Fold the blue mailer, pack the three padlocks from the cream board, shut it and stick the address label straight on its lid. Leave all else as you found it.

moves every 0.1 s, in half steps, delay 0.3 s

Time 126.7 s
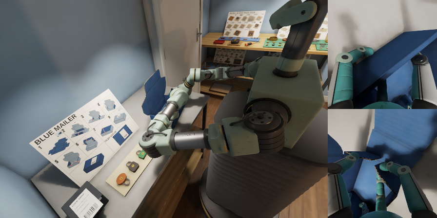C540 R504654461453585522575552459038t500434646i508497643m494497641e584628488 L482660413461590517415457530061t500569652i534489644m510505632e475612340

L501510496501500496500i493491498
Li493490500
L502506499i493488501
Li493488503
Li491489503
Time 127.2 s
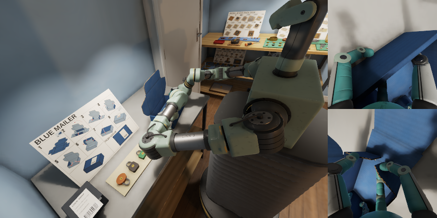C540 R504654461453585522575552459038t500434646i508497643m494497641e584628488 L482661413461591517414458529060t500569652i532489640m509505632e475613339

R501504498499500502500 L505502497t500507495i503491506m481490515
R502500499499502512500 L503492497t500501494
R503498497496508522500 L502478499t500497495
R503498497489518524500 L502466499t500487498
R502496494483528518500 L502450499501500496500t500480499
R499496496479530509500 L503434497498500491500t500481500m499499500
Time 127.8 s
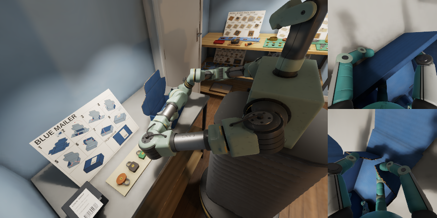C540 R504654461450584522573555459037t500435646i508497643m494497641e586630487 L482660412462591517414458529057t500571648i531488644m496498644e475612339

R497496495478528496500 L501420498497500487500t500485500
R497496497478520482500 L499412498495500482500i504498500m471483500
R497496497479512469500m512498493 L499414502493498479500m470483500e492432512
R496496499479506461500i488502495 L501430511496486476500
R496498499481502457500e448448500 L504450522499476473500
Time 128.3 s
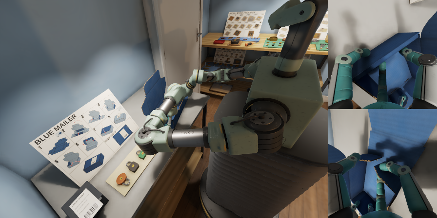C540 R504653460446582522561555443036t500437646i508497643m494497642e587632487 L482651412465592517412462530050t500549647i535480647m491495647e473604339

R497496497484496458500 L504470530500466471500
R497496495489486464500 L506484533502462469500
R499498496497474474500 L505494535502460471500
R500498494502464484500 L506508531499460473500
R500498492507458489500 L505532526496464476500
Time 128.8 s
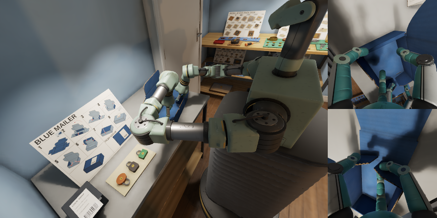C540 R504653460469594513568531434036t500437646i509496643m495497641e577622488 L482639415480597512405477521073t500545647i538478647m461478647e472593342

R501498490510454492500 L503558519494470478500
R499498487510452494500 L501580513493476481500
R498498485509452496500e488518484 L498588508494482486500
R497498481509452496500 L499580504496488491500
R498498479509452496500 L501566502
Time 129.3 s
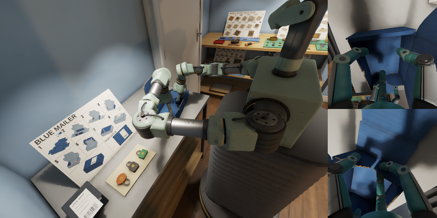C540 R504653459480598508585522452036t500437646i508496643m495497641e573619487 L483642421496600507400496495074t500545647i538478647m461478647e474593348

R498498479511452497500 L502550499
R499498481509458496500 L501542498500498500500
R500498485507470498500 L501536498
L502532499
L502530499
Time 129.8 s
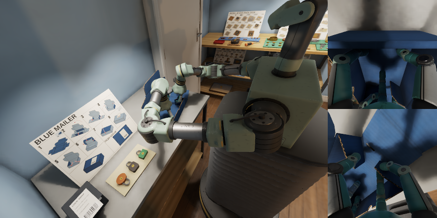C540 R503653456480598508596522483036t500437647i508497643m495497641e571621484 L483658422502600504401503487074t500545647i538478647m461478647e476604350

hold
hold
Li500499502
hold
Rt500496500 Li500500503
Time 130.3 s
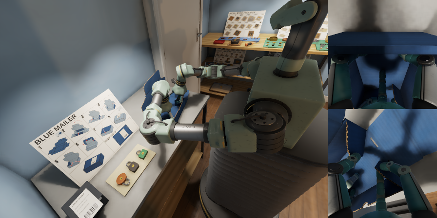C540 R503653454479597508598521497036t500437647i509497643m495497641e570621483 L483660422501600503401501486074t500545646i539478645m461478647e476605351

Rt500496502
Rt500495502
Rt500496502 Lt500501501i499500503
Rt500493500 Li499500503
Rt500488498
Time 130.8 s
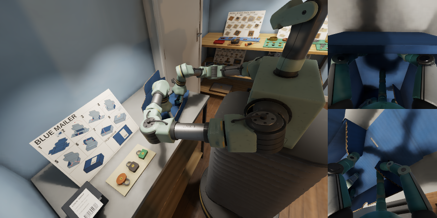C540 R503653454479598508598521497038t500434648i509497643m495497641e570622483 L483660423501600502401501486074t500545646i539477645m461478647e476605351

Rt500484495 Li499500503
Rt500481493 L503528497t500501501
Li499499503
hold
Lt500501501i499499503
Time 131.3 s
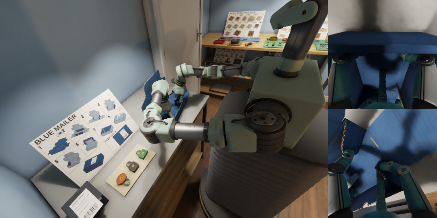C540 R503653454479598508598521497047t500420646i509497643m495497641e570622483 L483660423501600502401502486074t500545646i539478646m461478647e476605352

hold
hold
Rt500513505i502509504m494510506
Rt500531505
Rt500530504 Li500498503
R500502500t500523500
